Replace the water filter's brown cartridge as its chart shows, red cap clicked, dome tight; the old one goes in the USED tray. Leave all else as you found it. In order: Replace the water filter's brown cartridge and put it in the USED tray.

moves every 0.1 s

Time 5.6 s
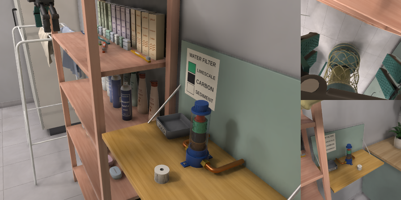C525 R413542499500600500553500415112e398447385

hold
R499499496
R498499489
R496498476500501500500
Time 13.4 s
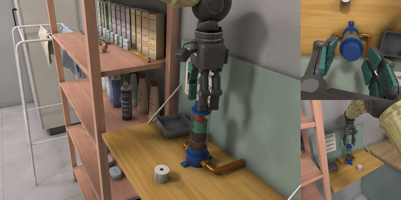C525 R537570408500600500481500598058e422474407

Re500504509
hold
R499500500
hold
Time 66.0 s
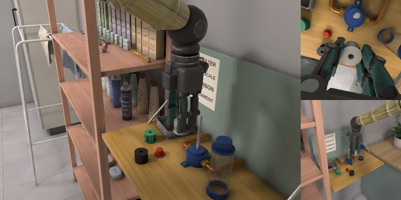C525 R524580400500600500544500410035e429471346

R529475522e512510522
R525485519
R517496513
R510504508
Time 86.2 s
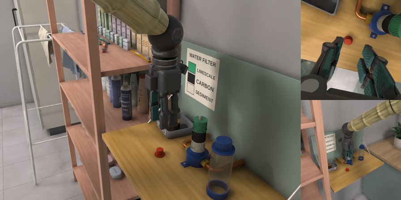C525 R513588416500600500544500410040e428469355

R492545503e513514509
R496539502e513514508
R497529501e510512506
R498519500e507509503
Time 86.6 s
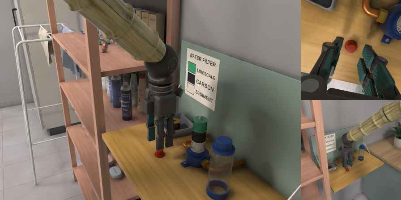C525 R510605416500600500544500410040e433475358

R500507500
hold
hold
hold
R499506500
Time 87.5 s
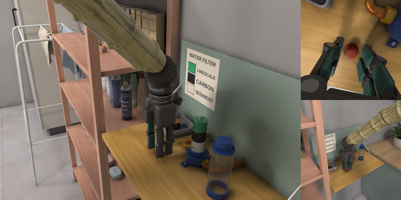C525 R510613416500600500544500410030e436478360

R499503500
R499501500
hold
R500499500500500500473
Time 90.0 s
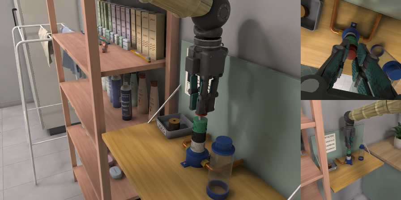C525 R536575408500600500544500410016e436478355

hold
R499503500
R499507500
R500509500
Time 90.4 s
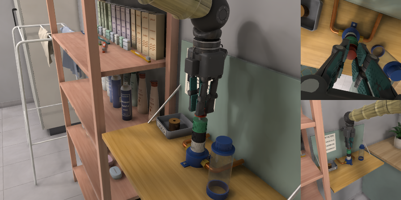C525 R536576408500600500544500410016e436478355

R500508500
R500507500
R499505500
R499506500
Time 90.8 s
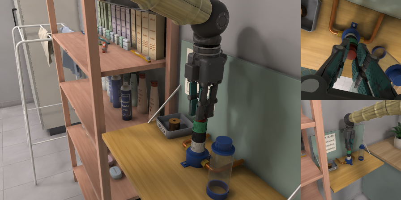C525 R536579408500600500544500410016e437479355

R500509500
hold
R500509500
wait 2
R500513500
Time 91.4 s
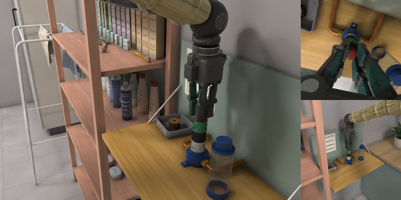C525 R536579408501600500544500410016e437479355

R500516500
R500517500
R500517500500500501500
hold
hold
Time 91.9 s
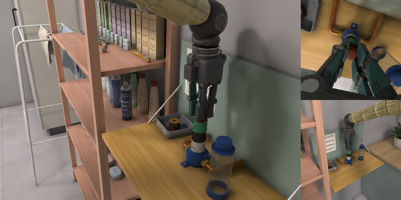C525 R536579408501600500544500410016e437479355

R500509500
R500502500500500501519
R500500500
hold
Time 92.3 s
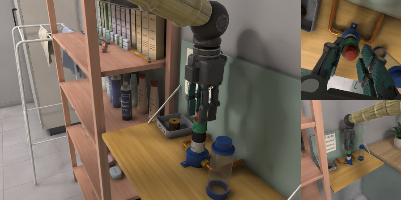C525 R536580408500600500544500410036e437479355

hold
R499497501
R499496500
R499494500500498500500
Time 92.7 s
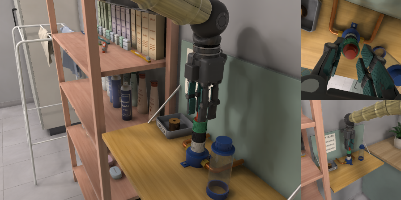C525 R536579408500600500544500410036e436479355

R499490500500488500500
R500486500500476500520
R501485496500464500500e503507481
R502487491500456500500e505510475
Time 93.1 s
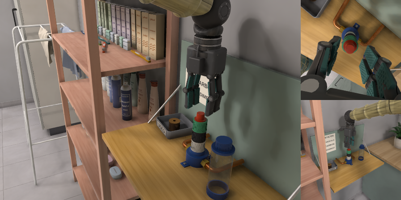C525 R537573407500600500576500436056e437480351

R503488485500453500500e505511472
R504489480500452500500e504512471
R505490476500451500500e503514469
R506491473500451499500e503514469
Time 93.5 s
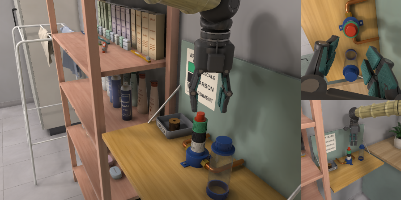C525 R539569398500600501600500502056e438485338

R507492471500452499500e502514470
R506495470499452500500e502516472
R506498471499452500500e503517474
R506502473500452500500e503518475
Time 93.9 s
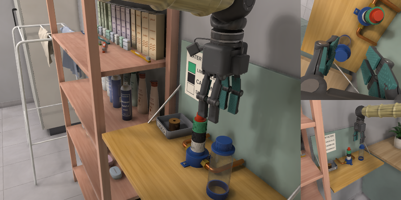C525 R541567385500600500574500567056e439491325

R506505476500451500500e503518478
R505508480500451499500e503517482
R502511487499452499500e503516485
R500512493499454500500e504516489
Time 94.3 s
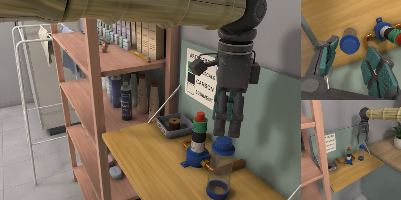C525 R543571378500600500511500599056e440499317

R500510497500460500500
R500507499500469500500
R499503500500482500500
hold
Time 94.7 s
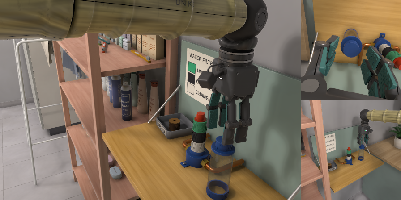C525 R543574377500600500474500596056e441503315

hold
hold
R500506501
R501513501
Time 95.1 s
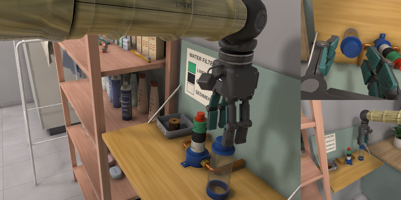C525 R543576377500600500474500597056e441503315

R501514501
R500511500500500500487
R499506500
R499502501
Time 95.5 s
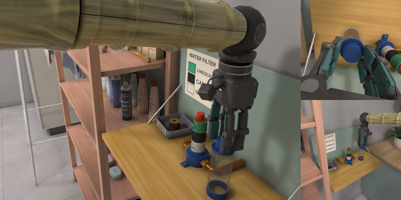C525 R544580377499600500474500597043e442505315

R499500501
R499500501500500499460
R499499500500500499460
R499499500500500500467
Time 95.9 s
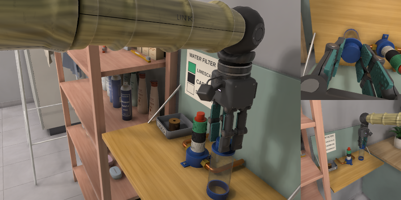C525 R543580377500600500474500597032e442505315

hold
R500495501
R500487501
R499475503
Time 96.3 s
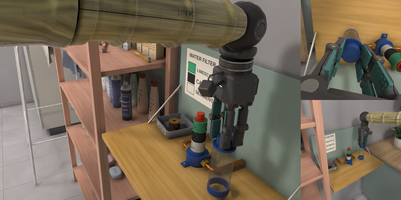C525 R544577377500600500474500597032e442504315

R497462506e496489504
R495452512e496485508
R494449518e496481515
R493449526e497479521
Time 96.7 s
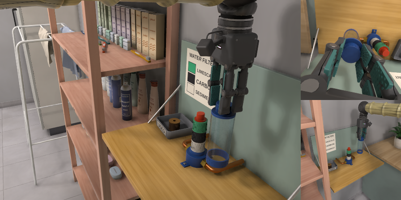C525 R543560381500600500474500597032e440498318

R492452531e497480524
R491456536e498481527
R490461540
R489471540
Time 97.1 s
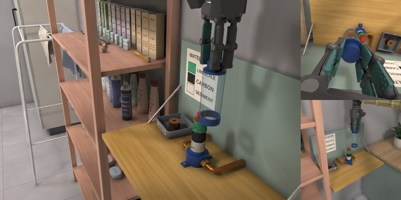C525 R539539398500600500474500597032e439489330

R490484536
R493496527
R496507515
R498511507
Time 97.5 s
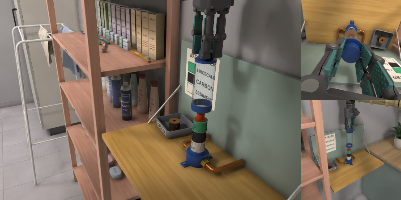C525 R536539408500600500474500597032e439486337

hold
hold
hold
hold
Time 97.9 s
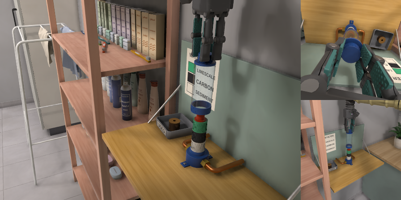C525 R536540409500600500474500597032e440487337

hold
R500505500
R500510501
R500514501
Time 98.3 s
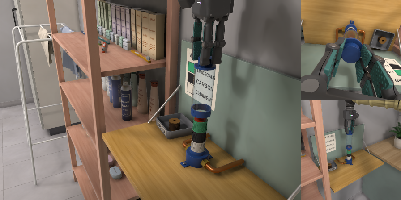C525 R537543409500600500474500597032e440487337

R500515500
R499517500
R499520500e504509495
R499525501e505511495
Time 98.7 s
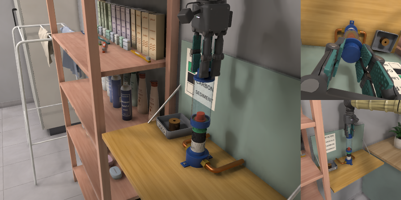C525 R537551408500600500474500597032e441490335

R500530501e505511495
R500531500e506510496
R499529500
R498525501
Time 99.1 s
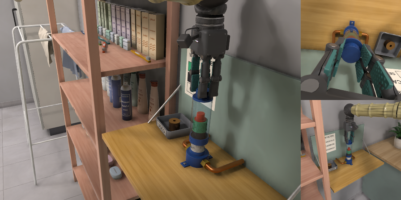C525 R537563408500600500474500597032e443494334

R499519501
R499513500
R499508500
R499505500
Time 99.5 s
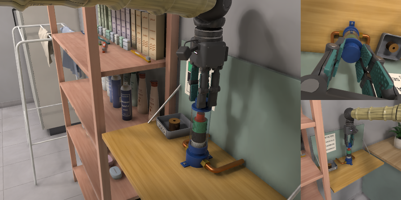C525 R537570408500600500474500597032e444496333

R500504501
hold
hold
R500502500
R500503500
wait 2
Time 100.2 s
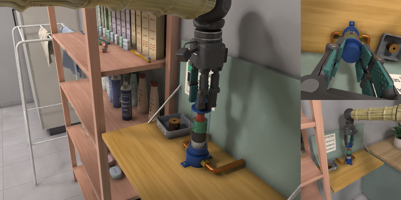C525 R536571409500600500474500597032e444497333

R500503500500515500500
R500503500500531500500
R500503501500543500500e497493506
R500503500500550500500
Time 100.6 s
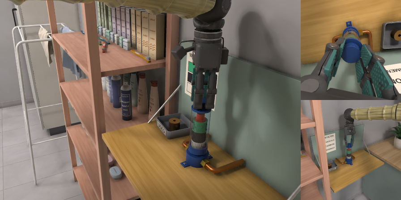C525 R536571408500600500503500600032e443494335

R500503500500554500500
R500503501500556500500
R500503501500557500500e495487512
R500503501500557500500
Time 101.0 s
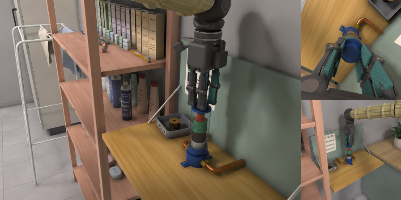C525 R536571408500600500580500560032e441488340

R500503501500557500500
R500503501500556500500
R501503501500556500500e494487518
R501503501500557501500
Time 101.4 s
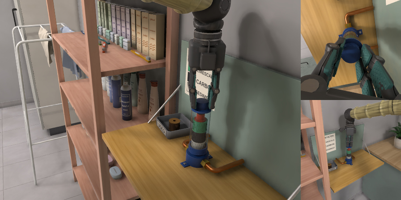C525 R536571408500600501598500481032e438482346

R501503501499557501500
R501503501499557501500
R501503501500556500500e492488524
R501503501500557500500
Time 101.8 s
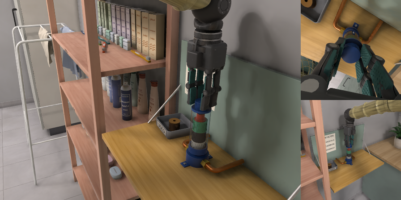C525 R536571408500600501561501421032e434476356

R501503501499557500500
R501503501499556500500
R501503501499556500500e493492529
R501503501499557500500
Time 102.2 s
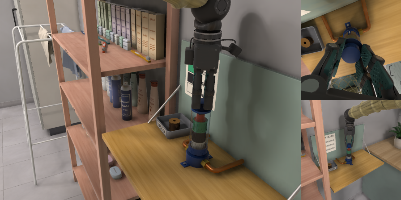C525 R536571408500600501473501404032e431471367

R501503501499557501500
R501504501499557501500
R501504501499556500500
R501504500499556501500
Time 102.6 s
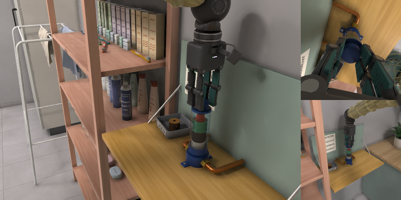C525 R536571408500600501410501456032e427469381

R501504500499557501500e494503534
R501504500499557501500e494505533
R501504500499557501500e495507535
R501504501499556501500e495509535
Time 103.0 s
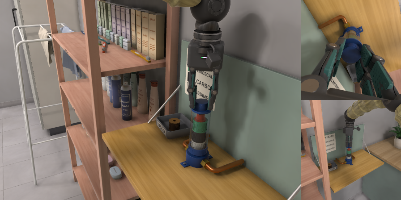C525 R536571408501600501404500527032e424470395

R501504501499556501500e496511534
R501504500499556501500e496512532
R500504500500550501500
R500504500500540501500
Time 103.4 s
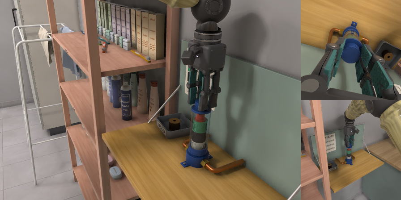C525 R536571408500600500453500588032e422474407

R501504500500524501500
R501504501500510501500
hold
hold
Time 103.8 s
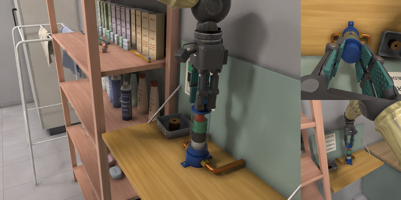C525 R536571408500600500481500598032e422475411

R500502500500500500513
R500500500
hold
R500498500500497500500
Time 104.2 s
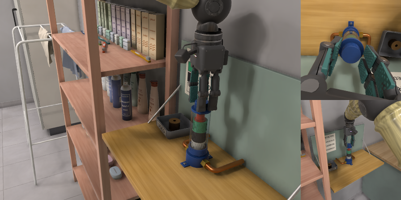C525 R537571408500600500481500598045e422475411

R499498501500485500500
R499499501500470500500
R500500500500457500500
R500500500500448500500
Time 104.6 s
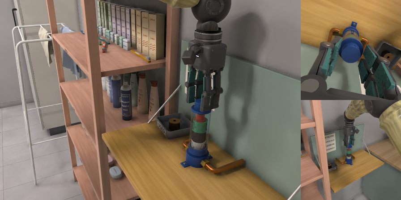C525 R537571409500600500444500583045e423473405

R500499500500445500500
R500499500500444500500
R499499500500444500500
R499499501500444500500e507495465
